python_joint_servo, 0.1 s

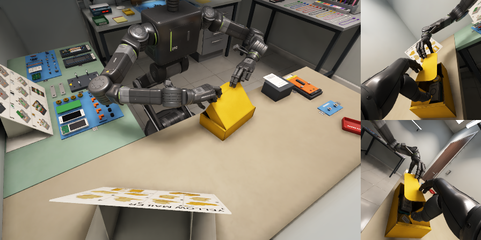R joints 66 58 -58 101 131 -51 -60, 474 -131 953, 9 53 -84, 14 83 54, 67, tips 15 6 125, 24 88 126, 6 88 125, -10 41 61, -21 40 55. L joints 61 50 -54 114 99 -39 -27, 460 49 951, 16 -51 -84, -27 80 -54, 71, tips 16 -4 125, 24 -90 126, 6 -91 125, -10 -41 62, -21 -40 56. Torso joints 231. Base. Camera 915 -633 1524, -55 42 -73, 61 79 -1
right.servo_j([1.151, 1.008, -1.015, 1.762, 2.283, -0.894, -1.040])
right.gripper.move(0.067)
right.move_thumb(0.015, 0.006, 0.125)
right.move_index(0.024, 0.088, 0.126)
right.move_middle(0.006, 0.088, 0.125)
right.move_ring(-0.010, 0.041, 0.061)
right.move_little(-0.021, 0.040, 0.055)
left.servo_j([1.059, 0.879, -0.950, 1.989, 1.724, -0.681, -0.463])
left.gripper.move(0.071)
left.move_thumb(0.016, -0.004, 0.125)
left.move_index(0.024, -0.090, 0.126)
left.move_middle(0.006, -0.091, 0.125)
left.move_ring(-0.010, -0.041, 0.062)
left.move_little(-0.021, -0.040, 0.056)
torso.move(0.231)
base.move(0.000, 0.000, 0.000)

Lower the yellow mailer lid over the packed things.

right.servo_j([1.204, 1.019, -1.047, 1.780, 2.217, -0.923, -0.967])
right.gripper.move(0.073)
right.move_thumb(0.015, 0.001, 0.125)
right.move_index(0.024, 0.092, 0.126)
right.move_middle(0.007, 0.093, 0.125)
right.move_ring(-0.010, 0.041, 0.062)
right.move_little(-0.021, 0.040, 0.057)
left.servo_j([1.112, 0.886, -0.979, 2.006, 1.670, -0.740, -0.379])
left.gripper.move(0.074)
left.move_thumb(0.015, -0.001, 0.125)
left.move_index(0.024, -0.092, 0.126)
left.move_middle(0.007, -0.093, 0.125)
left.move_ring(-0.010, -0.041, 0.064)
left.move_little(-0.021, -0.040, 0.058)
